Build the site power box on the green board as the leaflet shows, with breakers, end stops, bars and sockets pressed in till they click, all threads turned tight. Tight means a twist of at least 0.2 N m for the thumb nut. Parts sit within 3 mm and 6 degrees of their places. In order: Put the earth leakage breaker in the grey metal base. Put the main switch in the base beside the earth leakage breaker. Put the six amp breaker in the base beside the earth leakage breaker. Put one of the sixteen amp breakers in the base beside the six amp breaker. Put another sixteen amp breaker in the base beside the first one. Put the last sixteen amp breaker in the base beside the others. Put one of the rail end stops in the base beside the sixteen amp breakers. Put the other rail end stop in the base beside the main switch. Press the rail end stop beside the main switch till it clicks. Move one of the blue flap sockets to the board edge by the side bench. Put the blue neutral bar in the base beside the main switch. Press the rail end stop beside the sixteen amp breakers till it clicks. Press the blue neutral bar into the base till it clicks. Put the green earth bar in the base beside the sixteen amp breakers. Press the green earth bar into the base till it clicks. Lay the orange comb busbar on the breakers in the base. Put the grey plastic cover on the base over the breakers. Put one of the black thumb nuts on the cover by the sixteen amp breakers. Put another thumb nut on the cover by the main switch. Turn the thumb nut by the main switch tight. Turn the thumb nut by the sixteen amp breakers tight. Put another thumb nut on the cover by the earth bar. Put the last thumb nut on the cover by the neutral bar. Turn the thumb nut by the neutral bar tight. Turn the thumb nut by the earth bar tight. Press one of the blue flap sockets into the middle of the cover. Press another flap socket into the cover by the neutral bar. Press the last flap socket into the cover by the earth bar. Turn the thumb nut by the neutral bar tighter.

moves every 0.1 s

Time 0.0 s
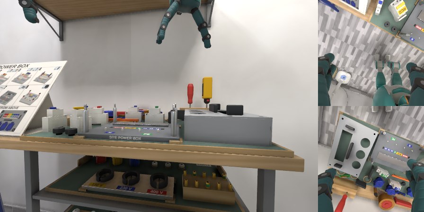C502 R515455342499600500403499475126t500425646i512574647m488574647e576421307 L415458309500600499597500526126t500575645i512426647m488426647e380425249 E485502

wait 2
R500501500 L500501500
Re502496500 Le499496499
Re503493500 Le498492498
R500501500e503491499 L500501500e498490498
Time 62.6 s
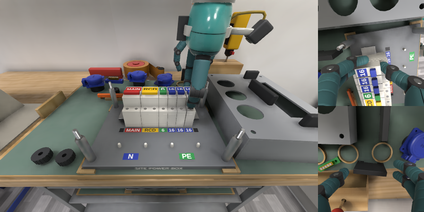C537 R525536357499600500400499499081t500450646i512548647m488549647e562457295 L512536306498600503479503402027t500523644i512488643m488469647e445451294 E500537

L499497501
L500494501
hold
hold
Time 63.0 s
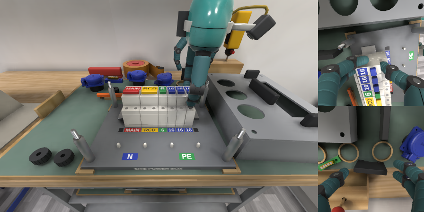C537 R525535357499600500400499499081t500450646i512548647m488549647e562457295 L512535306498600503479503402028t500523645i512488643m488469648e444450294 E500537

L500496500
hold
R500502499 Lt500488496m500516496
R500506500500501500500 L500498500t500496499m500505499
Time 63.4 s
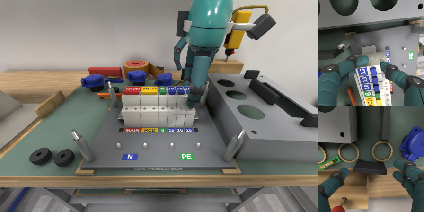C537 R525535357499600500400499499081t500450646i512548647m488549647e562457295 L512535306498600503479503402028t500524645i512488643m488469648e444450294 E500537

R501511500500503500500t500504500i500496500m500496500 L500500500t500501500i500499500m500499500
R500513500i500498500m500498500 Lt500502500i500498500m500498500
R500511500t500507500i500496500m500496500 Lt500503500i500496501m500497500
R500507500t500499500i500500499m500499500 Lt500504500i500495501m500496500
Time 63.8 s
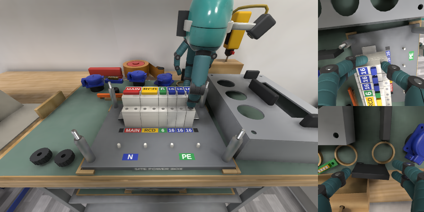C537 R525540357499600500400499502073t500455646i512546647m488546647e561460295 L512535306498600503480503402034t500527646i512486643m488467648e444450294 E500537

Rt500502500i500497500m500496500 Lt500509499i500484502m500494499
Rt500499500i500499500m500499500 Lt500507500i500484503m500498499
Rt500502500i500497500m500497500 Li500486502m500501499
Rt500503500i500497500m500497500 L500501500i500492501
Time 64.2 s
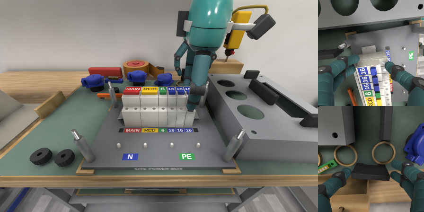C537 R525540357499600500400499501071t500455646i512544647m488544647e561460295 L512535306498600503479503402050t500534645i512470646m488464647e444450294 E500537

Rt500505500i500495500m500495500 Lt500501500i500495501
Rt500505500i500495500m500495500
Rt500499500i500495500m500500499 Lm500501500
Rt500502500i500499500m500498500
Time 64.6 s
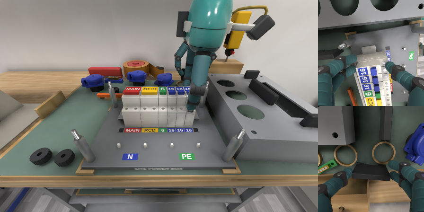C537 R525540357499600500400499501066t500457646i512538647m488542647e561460295 L512535306498600503479503402052t500535645i512467647m488465647e444451294 E500537

Rt500506500i500497500m500495500
Rt500511499i500495500m500492500
Ri500495499m500491499
R500501500t500511498i500494499m500488499
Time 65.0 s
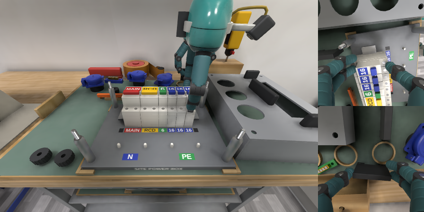C537 R525540357499600500400499501060t500460646i512534646m488542647e561460295 L512535306498600503479503402052t500535645i512466647m488466647e444451294 E500537

Ri500495499m500487498
Rm500486499
hold
hold
R500494500 L500494500
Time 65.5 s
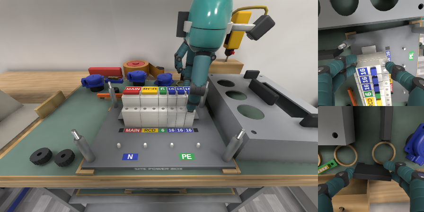C537 R525540357499600500400499501058t500461645i512530646m488542647e561460295 L512535306498600503479503402052t500535645i512466647m488466647e444451294 E500537

R500486500e500488499 L499487499
R500473499500498500500 L493477497e492482497
R499463495500494500500 L485472493
R498459486500486500500 L472477486
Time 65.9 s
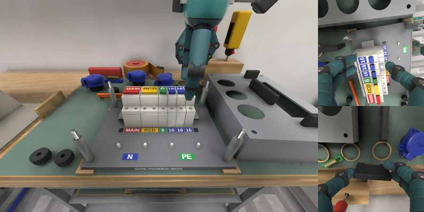C537 R525530356499600501400499497058t500461645i512530646m488543647e563452294 L509526305498600504479503402052t500535645i512466647m488466647e440444293 E500537

R497461476500477500500 L460485480
R495471468500467499500e522471489 L455493478
R494482461499460499500e522477489 L456498479
R495493458499457500500e523485489 L467501484
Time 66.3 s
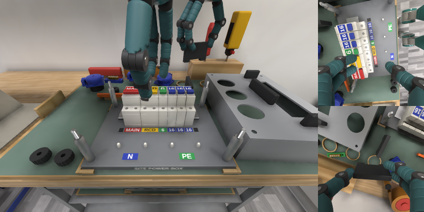C537 R523516342500600501413501451058t500461645i512530646m488543647e573440290 L490522296499600504479503402052t500535645i512466647m488466647e421438290 E500537

R494498458499457500500e521490490 L481500491
R494499458499457500500e518493491 L492500496
R495501458499458500500e516496493
R494500459500458500500e514495493
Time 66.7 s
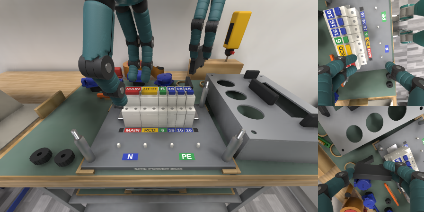C537 R521516324500600501461501408058t500461645i512530646m488543647e582436286 L485522293498600503479503402052t500535645i512466647m488466647e416437288 E500537

R494503461499460500500e510498495 L500500500
R496511469499468500500
R497520478500478500500
R498531487499488500500
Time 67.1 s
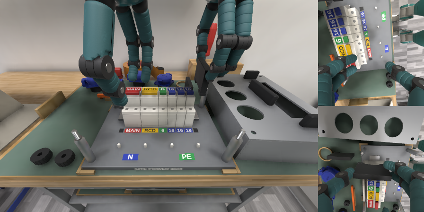C537 R519521310500600502509502400058t500461645i512530646m488543647e585438285 L485523293498600503479503402052t500535645i512466647m488466647e416438288 E500537

R499535495499495500500
R500529499
R500517500e497506504
R500508500
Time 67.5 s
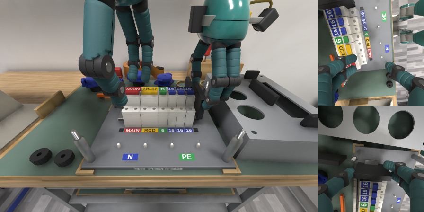C537 R519533308500600501514501401058t500461645i512530646m488543647e583444288 L485522293498600503479503402052t500535645i512466647m488466647e416437288 E500537

hold
hold
hold
R499501500
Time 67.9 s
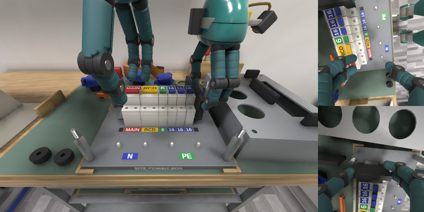C537 R519533308500600501514501401058t500461645i512530646m488543647e583444288 L485522293498600503479503402052t500535645i512466647m488466647e416437288 E500537

R497501501499500501500
R497501501
R497502501499499501500
R498504501
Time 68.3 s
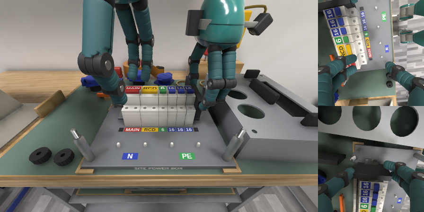C537 R517534309498600499514500401058t500461645i512530646m488543647e583445288 L485522293498600503479503402052t500535645i512466647m488466647e416437288 E500537

R499506500499500500500
R500508500
R500508500
R500505500
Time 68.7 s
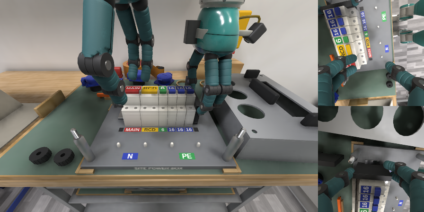C537 R517537309498600498514499401058t500461645i512530646m488543647e582447289 L485522293498600503479503402052t500535645i512466647m488466647e416437288 E500537

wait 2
R500500500t500507499m500489499
Rt500502500m500496500
R500499500t500499500i500501500m500501500
R500498500t500498500i500502500m500502500
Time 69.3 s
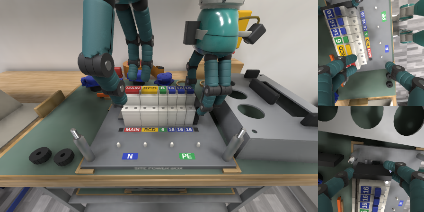C537 R517537309498600498514499401060t500460645i512530646m488544647e582447289 L485522293498600503479503402052t500535645i512466647m488466647e416437288 E500537

R500494500t500497500i500504500m500503500
R500489499t500501500i500498501m500500499
R500488499501497499500t500504500i500498501m500497500
R500490498502494499500t500509500i500494500m500494500
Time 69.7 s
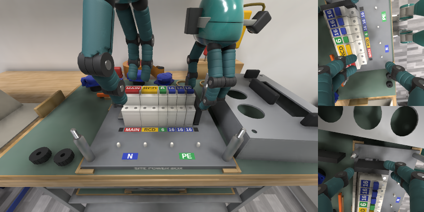C537 R517533308499600500517500402059t500461645i512530646m488544646e582445288 L485522293498600503479503402052t500535645i512466647m488466647e416437288 E500537

R500494499501495499500t500503500i500498500m500497500
Rt500505500m500490500
Rt500505500m500488500
Rm500488500
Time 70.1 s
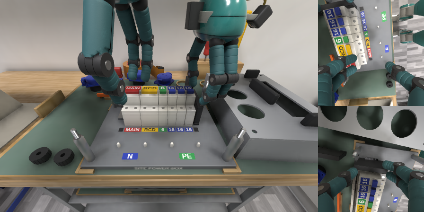C537 R517532308500600500520500402046t500468645i512528646m488534647e582444288 L485522293498600503479503402052t500535645i512466647m488466647e416437288 E500537

R500501500t500504500m500495500
Rt500501500i500499500m500499500
R500503500t500505499i500496500m500497499
R500504500t500502500i500499500m500498500
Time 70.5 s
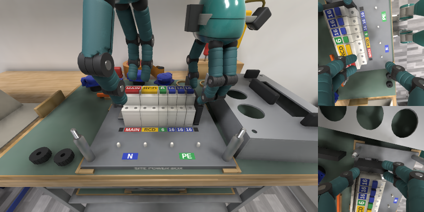C537 R517532308500600500520500402039t500471645i512527646m488529646e582444288 L485522293498600503479503402052t500535645i512466647m488466647e416437288 E500537

R500506499t500505499i500497500m500495499
R500508499t500498501i500502501m500500501
R500510500m500500501
R500512500500500500500i500502500e497503502
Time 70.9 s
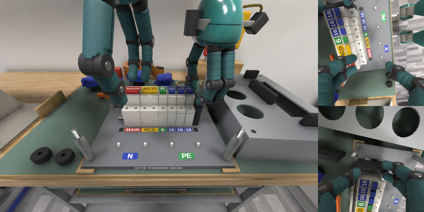C537 R517534309499600500520501402038t500473645i512527647m488528646e582445289 L485522293498600503479503402052t500535645i512466647m488466647e416437288 E500537

R500513500t500497501
Rt500496501
Rm500500502
Rt500495501
Rt500495502m500500503
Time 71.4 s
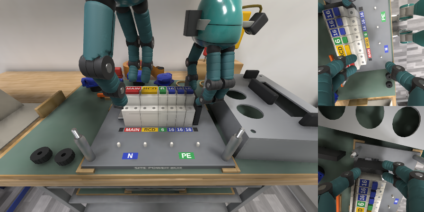C537 R517534309499600500520501402038t500472644i512528646m488528645e582444289 L485523293498600503479503402052t500535645i512466647m488466647e416438289 E500537

hold
R501511500t500491502i500503500m500504503 L498499502
R501505500t500490502m500505503 L492499502
R500498500t500489502i500503500m500506503 L483499502
R500492501t500490502m500507503 L468499501e471495487
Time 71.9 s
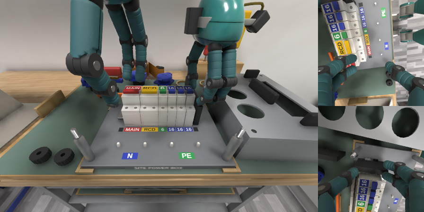C537 R517533308499600500520500402047t500465646i512530646m488529647e582444288 L481522293498600503479503402052t500535645i512466647m488466647e413437287 E500537

R500487501t500495500i500504500m500509501 L453499500e458495479
R499483504501502500500t500492499i500512500m500512499 L443499500e450499472
R499483511500505500500t500489499i500517500m500515498 L438502500e446502466
R499489525500510500500 L441502500
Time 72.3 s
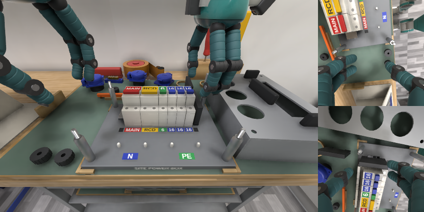C537 R517526311499600501517501401068t500456646i512540647m488542648e582441287 L458522293499600504479503402052t500535645i512466647m488466647e391437275 E500537

R499497538500515500500 L448501500500500501500
R499503544499518500500e483511509 L463501501
R499507545500519500500m500501500e480511509 L477500500
R500516535501514500500 L490500500
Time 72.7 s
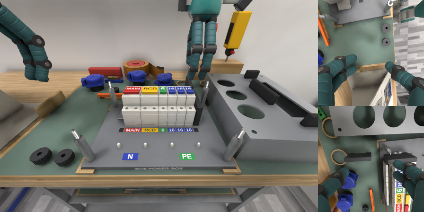C537 R516526329499600500491500400080t500451646i512548646m488549647e576445290 L441522293498600504479503402052t500535645i512466647m488466647e378438262 E500537

R500523522500509500500
R500521510
R500515503501501500500
R500508500
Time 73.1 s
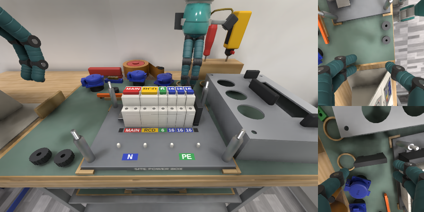C537 R516534335499600500483500401081t500451646i512548646m488549647e572451293 L440522293498600503479503402052t500535645i512466647m488466647e377438262 E500537

hold
hold
hold
R501503501500501500500
R501506501500502500500
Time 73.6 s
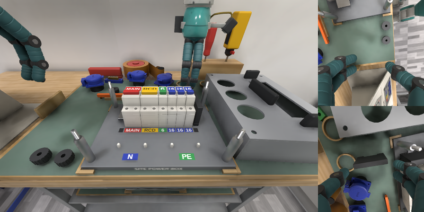C537 R517536335499600500482500402081t500451646i512548646m488549647e572452293 L440522293498600503479503402052t500535645i512466647m488466647e377438262 E500537

R500510500
R500511500t500504500i500497500m500496500
R500510500t500503500m500498500
R500506500t500507500i500495500m500496500
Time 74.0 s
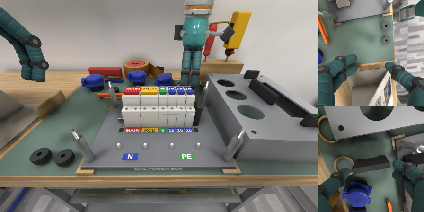C537 R517539335499600500481500402078t500452646i512547646m488547647e572454293 L440522293498600503479503402052t500535645i512466647m488466647e377438262 E500537

R500503500t500499500i500499500m500499500
Rt500503500i500496500m500496500
Rt500499500i500496500
Rt500508500i500495500m500495500
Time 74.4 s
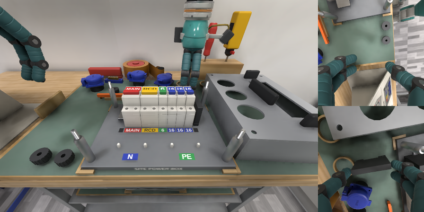C537 R517540335499600500481500402071t500455646i512543646m488544647e572455293 L440522293498600503479503402052t500535645i512466647m488466647e377438262 E500537

R499501500t500504500i500495500m500495500
Rt500504500i500495500m500495500
Rt500500499i500499500m500500499
Rt500504499i500497500m500498500
Rt500509499i500494500m500496500
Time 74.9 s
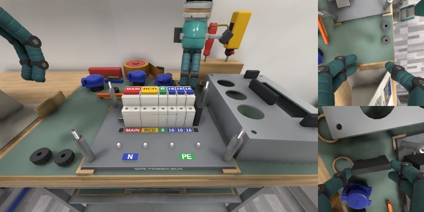C537 R516541335499600500481500402066t500457645i512541646m488540646e572455293 L440522293498600503479503402052t500535645i512466647m488466647e377438262 E500537

Rt500511499i500492500m500493500
Ri500491499
Rt500511499i500488499m500494499
Ri500487499
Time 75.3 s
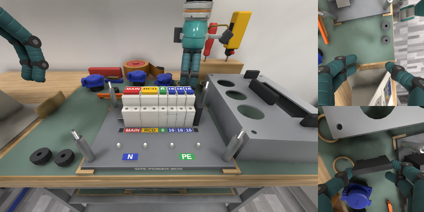C537 R516541335499600500481500402060t500460645i512542647m488533646e572455293 L440522293498600503479503402052t500535645i512466647m488466647e377438262 E500537

Ri500486499
hold
hold
R500495500e499494499
R500487499e500489499
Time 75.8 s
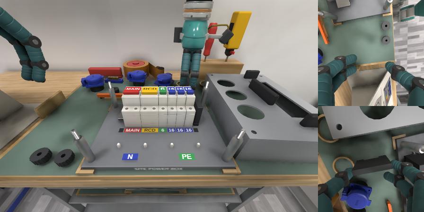C537 R516540335499600500481500402058t500461645i512542647m488531646e572454293 L440523293498600503479503402052t500535645i512466647m488466647e377438262 E500537

R498473499e502483497
R494464496e501481496
R482457491e494476496
R470462483500499500500e485477497
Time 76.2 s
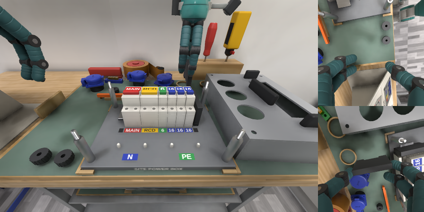C537 R514527334499600501481501402058t500461645i512542647m488531646e571445291 L440522293498600504479503402052t500535645i512466647m488466647e377438262 E500537

R458473475e476482500
R450481470500498500500e468487501
R447493467e462494502
R446496468500498500500e460494499
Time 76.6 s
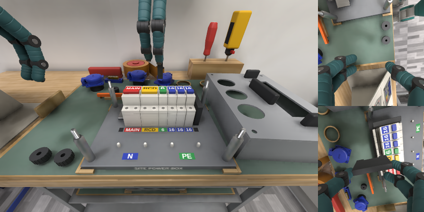C537 R492516320500600501484501401058t500461645i512542647m488531646e558439292 L440522293498600503479503402052t500535645i512466647m488466647e377438262 E500537

R451502470e461499499
R460504476e467502498
R473511484500499501500
R485520491
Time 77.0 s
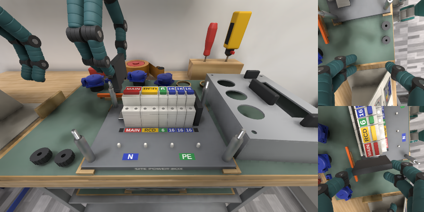C537 R474518310500600501486501401058t500461645i512542647m488531646e544439291 L440522293498600504479503402052t500535645i512466647m488466647e378438262 E500537

R494532496
R498534499
R500528499e496513503
R501518500
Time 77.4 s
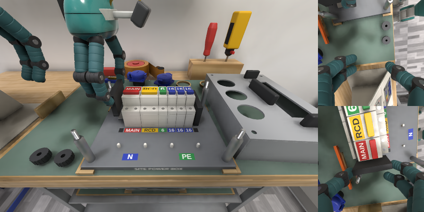C537 R473532309499600500486500401058t500461645i512542647m488531646e541447293 L440522293498600503479503402052t500535645i512466647m488466647e377438262 E500537

R500508500
hold
hold
hold
R502500500
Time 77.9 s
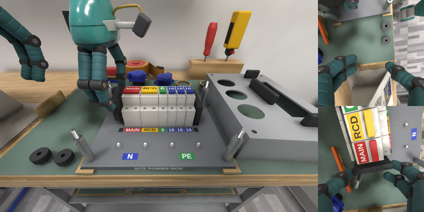C537 R473534309499600501486500401058t500461645i512542647m488531646e540448293 L440522293498600503479503402052t500535645i512466647m488466647e377438262 E500537

R505501500499501500500
R506501500
R505502500499501501500
R502504500
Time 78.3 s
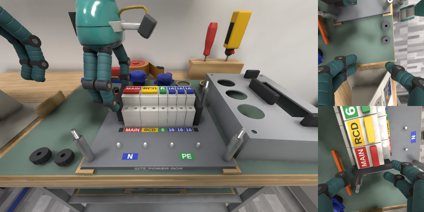C537 R475534309499600499484499401058t500461645i512542647m488531646e543448293 L440522293498600503479503402052t500535645i512466647m488466647e377438262 E500537

R501506500
R500507500
R500507500
hold
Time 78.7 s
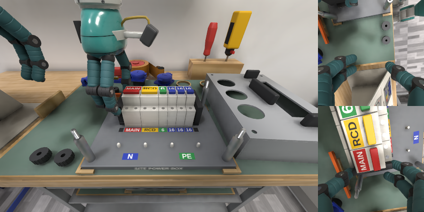C537 R475537309498600499484499401058t500461645i512542647m488531646e543450294 L440522293498600503479503402052t500535645i512466647m488466647e377438262 E500537

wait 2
Rt500507499i500489499
R500499500t500502500i500496500
Rt500499500i500501500m500501500
R500498500t500498500i500502500m500502500
R501494500t500497500i500503500m500504500
